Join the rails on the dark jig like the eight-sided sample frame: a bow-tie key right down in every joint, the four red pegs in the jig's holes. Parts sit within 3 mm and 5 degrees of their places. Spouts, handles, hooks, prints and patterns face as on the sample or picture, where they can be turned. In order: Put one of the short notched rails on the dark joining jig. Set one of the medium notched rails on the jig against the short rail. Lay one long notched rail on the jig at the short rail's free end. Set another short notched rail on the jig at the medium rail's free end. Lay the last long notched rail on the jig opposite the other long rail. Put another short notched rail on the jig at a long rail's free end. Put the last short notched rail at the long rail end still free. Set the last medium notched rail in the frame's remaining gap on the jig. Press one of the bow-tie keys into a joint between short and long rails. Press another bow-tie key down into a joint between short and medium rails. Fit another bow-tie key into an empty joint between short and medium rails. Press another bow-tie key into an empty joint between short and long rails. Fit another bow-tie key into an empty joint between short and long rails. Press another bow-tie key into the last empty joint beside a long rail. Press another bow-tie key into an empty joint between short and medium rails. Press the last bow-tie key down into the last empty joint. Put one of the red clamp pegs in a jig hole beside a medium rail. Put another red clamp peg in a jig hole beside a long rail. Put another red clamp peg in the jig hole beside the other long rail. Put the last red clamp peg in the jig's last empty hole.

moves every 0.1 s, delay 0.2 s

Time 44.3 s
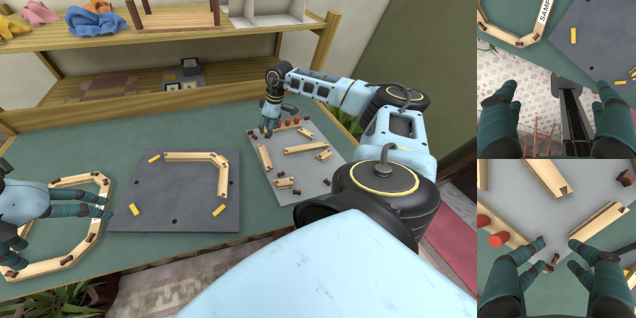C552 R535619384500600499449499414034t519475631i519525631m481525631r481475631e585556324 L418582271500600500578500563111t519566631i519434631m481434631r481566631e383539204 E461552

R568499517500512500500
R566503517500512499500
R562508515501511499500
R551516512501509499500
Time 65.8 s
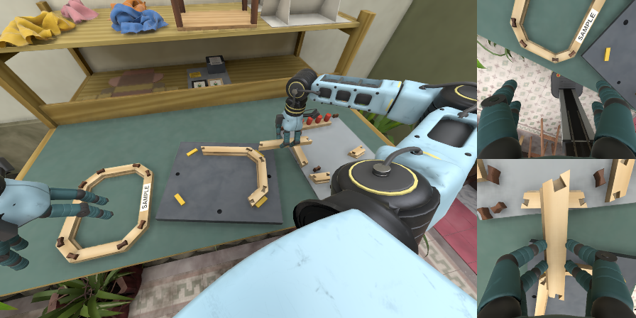C552 R537616359501600500515500401024t519480630i519520630m481520630r481480630e596549312 L418582271500600500578500563111t519566631i519434631m481434631r481566631e383539204 E461552

R443500459499504501500
R445500457499504500500
R447500455499504500500
R449500454500505501500e465515527
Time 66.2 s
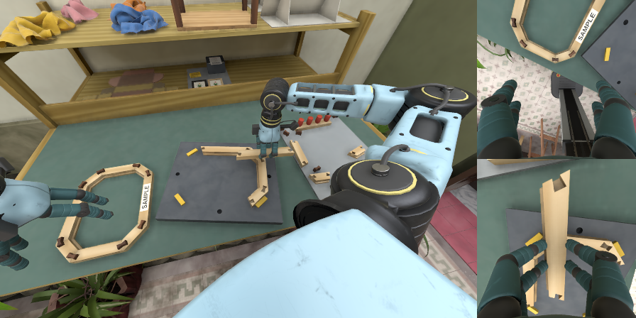C552 R517616345501600500509500400024t519480630i519520630m481520630r481480630e589554320 L418582271500600500578500563111t519566631i519434631m481434631r481566631e383539204 E461552

R451500452500505501500
R452500450500505501500
R454501449500504501500
R456503450499504500500
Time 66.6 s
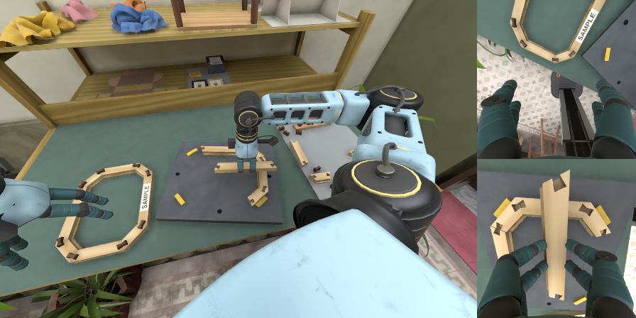C552 R500616329501600500503500400024t519480630i519520630m481520630r481480630e576559330 L418582271500600500578500563111t519566631i519434631m481434631r481566631e383539204 E461552

R460507452499504500500
R468514459
R477520468500503501500
R486519479
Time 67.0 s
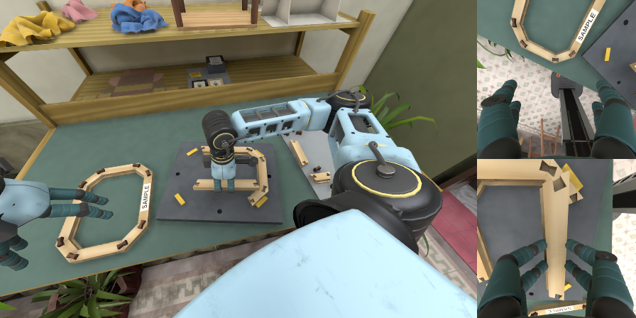C552 R486619313501600500499500400024t519480630i519520630m481520630r481480630e558566336 L418582271500600500578500563111t519566631i519434631m481434631r481566631e383539204 E461552

R493513489
R498506495
R500502498
hold
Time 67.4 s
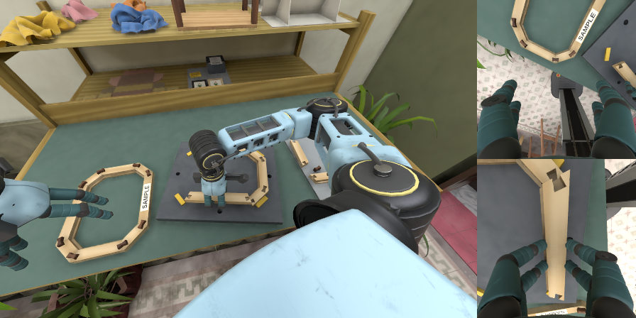C552 R482624308501600500497500400024t519480630i519520630m481520630r481480630e553570336 L418582271500600500578500563111t519566631i519434631m481434631r481566631e383539204 E461552

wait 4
R501500500
hold
hold
hold
R502506499
R503512500500499500500
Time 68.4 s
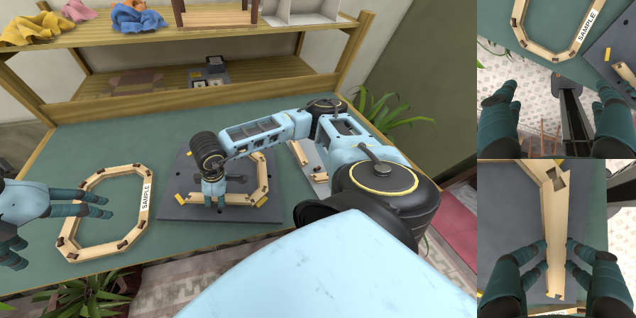C552 R482624308500600500497500400024t519480630i519520630m481520630r481480630e553570336 L418582271500600500578500563111t519566631i519434631m481434631r481566631e383539204 E461552

R503517500
R502516500
R502513499
R502508499
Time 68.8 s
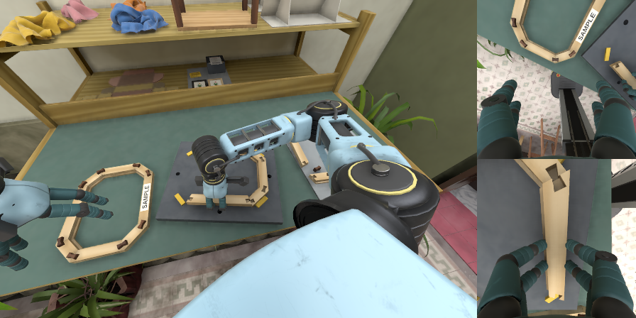C552 R483629308501600500498500400024t519480630i519520630m481520630r481480630e554572335 L418582271500600500578500563111t519566631i519434631m481434631r481566631e383539204 E461552

R503505499
hold
hold
R501500500
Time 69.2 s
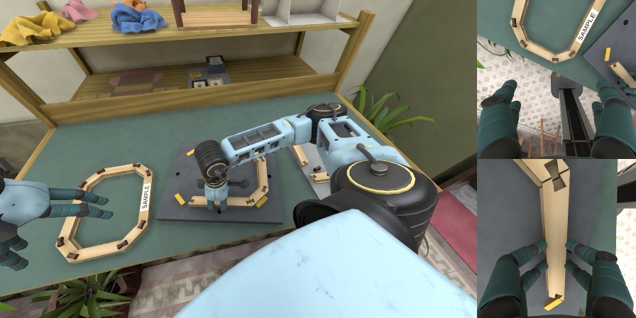C552 R483632308500600500498500400024t519480630i519520630m481520630r481480630e555573335 L418582271500600500578500563111t519566631i519434631m481434631r481566631e383539204 E461552

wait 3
Rt500507498i500488496m500488496r500512496
Rt500499500i500499500m500501500r500501500
Rt500498500i500502500m500502500r500498500
Rt500498500i500502500m500502500r500497500
Rr500498500
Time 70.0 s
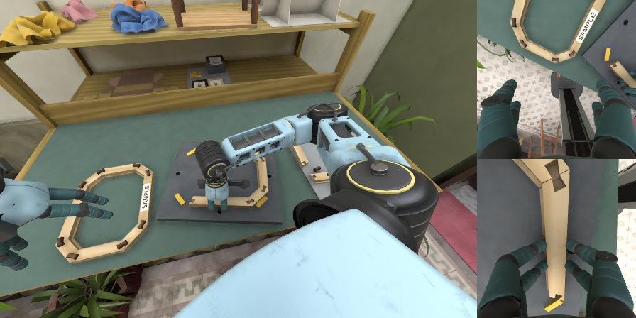C552 R484632308500600500498500400026t519478630i519521631m481521631r481479630e555572335 L418582271500600500578500563111t519566631i519434631m481434631r481566631e383539204 E461552

hold
R500499499
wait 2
R501499499
Ri500502500m500502500
Rt500499500
Rr500499500
Ri500501500m500501500
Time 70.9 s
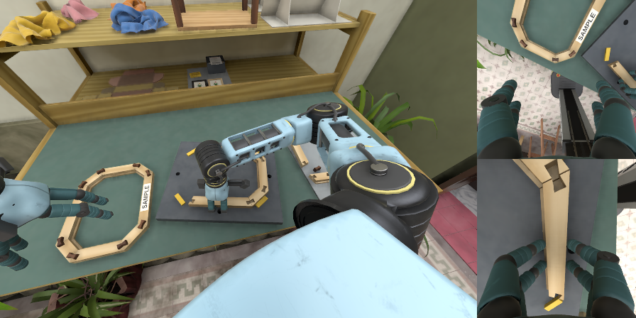C552 R484632308500600500498500400032t519476630i519524631m481524631r481476630e555572335 L418582271500600500578500563111t519566631i519434631m481434631r481566631e383539204 E461552

R500498499t500499500i500499500m500499500
R501492500t500503500i500494499m500494499r500505499
R502484501t500499500i500500501m500500501r500499500
R508472509t500503500i500494499m500494499r500506499
R515464518500499500500t500499501i500502501m500502501r500499501
R526469531500498500500i500502500m500502500
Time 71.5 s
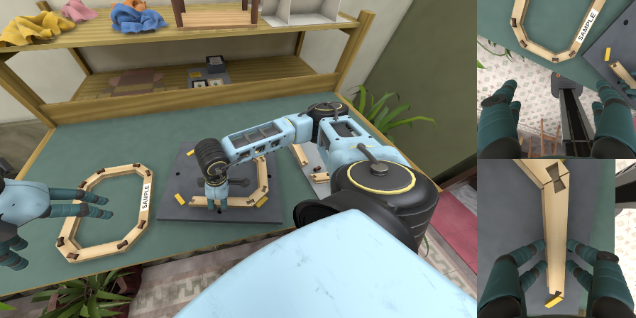C552 R484628309500600500498500400029t519477630i519522631m481522631r481477630e556570335 L418582271500600500578500563111t519566631i519434631m481434631r481566631e383539204 E461552

R537481541500497500500r500497501
R545491546500497500500
R551496546500497500500
R554499543500497499500
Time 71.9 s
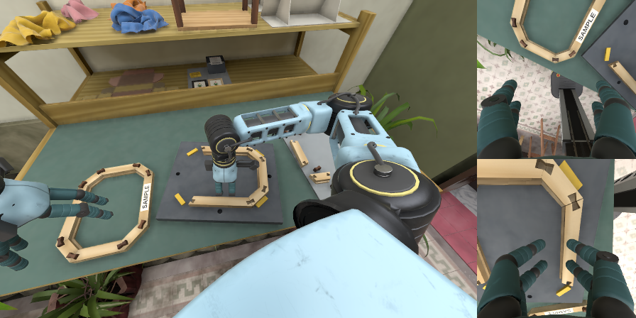C552 R493619320500600500500500400031t519476631i519523631m481523631r481477631e571563332 L418582271500600500578500563111t519566631i519434631m481434631r481566631e383539204 E461552

R557499539501497499500
R560499533501497499500
R563499528501496500500
R566499521500496500500
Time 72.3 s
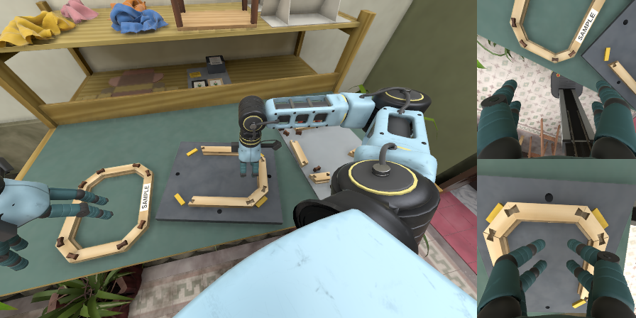C552 R511619335500600499504499400031t519476631i519524631m481524631r481476631e588555321 L418582271500600500578500563111t519566631i519434631m481434631r481566631e383539204 E461552

R568499515500496499500e534475454
R569499508501497499500e529478451
R569499501501497499500
R569499494500497499500
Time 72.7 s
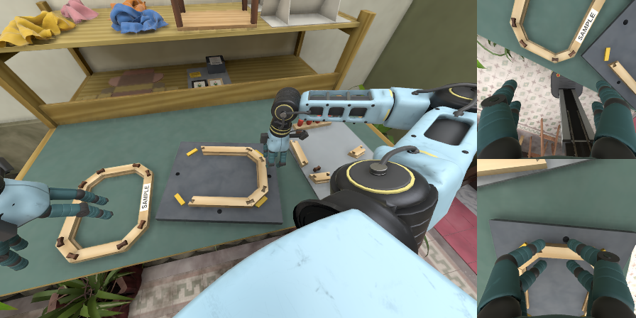C552 R534619343500600499509499400031t519476631i519524631m481524631r481476631e601545305 L418582271500600500578500563111t519566631i519434631m481434631r481566631e383539204 E461552

R568500489500497499500
R565503485500497499500
R560508482500497500500e507486453
R549516482500497499500
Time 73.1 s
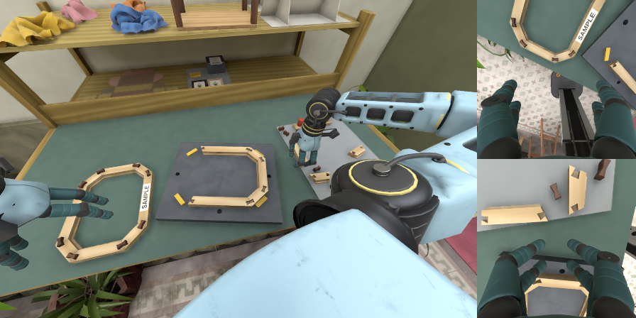C552 R558619342500600500512500401031t519476631i519524631m481524631r481476631e607538286 L418582271500600500578500563111t519566631i519434631m481434631r481566631e383539205 E461552

R537522484
R523520489500499499500
R512514494
hold
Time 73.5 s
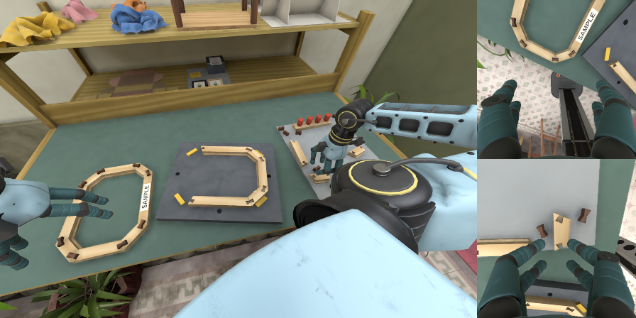C552 R574625337500600500515500401031t519476631i519524631m481524631r481476631e608535277 L418582271500600500578500563111t519566631i519434631m481434631r481566631e383539205 E461552

R501502498
hold
hold
hold
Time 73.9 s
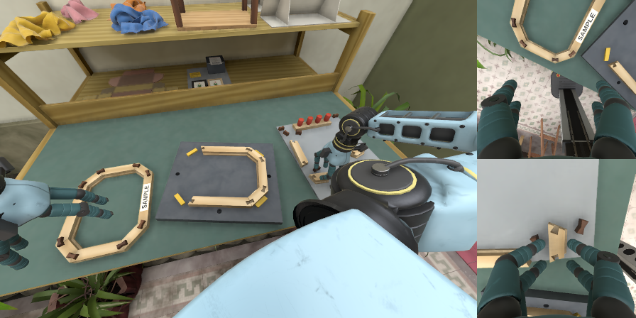C552 R576627336500600500515500401031t519476631i519524631m481524631r481476631e608535277 L418582271500600500578500563111t519566631i519434631m481434631r481566631e383539205 E461552

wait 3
R499505498
R499512498
R500517499
R500518499
R500514499
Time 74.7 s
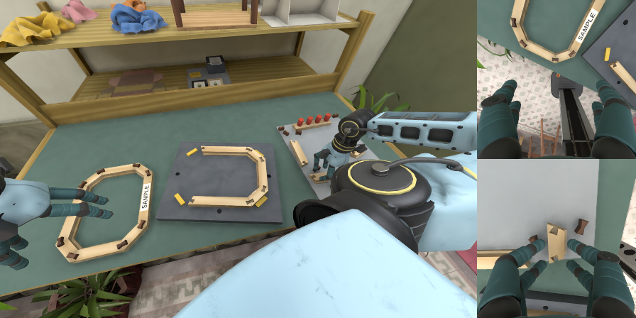C552 R576630336500600500515500401031t519476631i519524631m481524631r481476631e608536279 L418582271500600500578500563111t519566631i519434631m481434631r481566631e383539205 E461552

R500509498
R500504498
hold
hold
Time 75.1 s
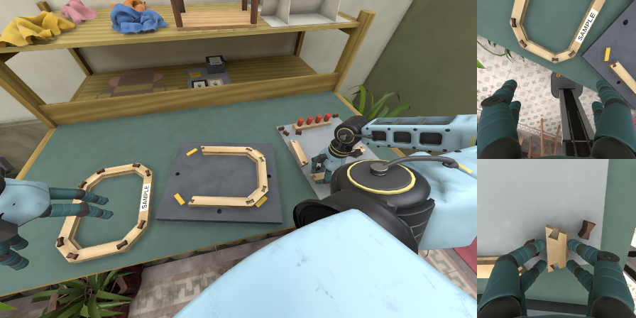C552 R576635335500600500515500401031t519476631i519524631m481524631r481476631e608536281 L418582271500600500578500563111t519566631i519434631m481434631r481566631e383539205 E461552

hold
Rt500505500i500495500m500495500r500505500
hold
Rt500505500r500505500
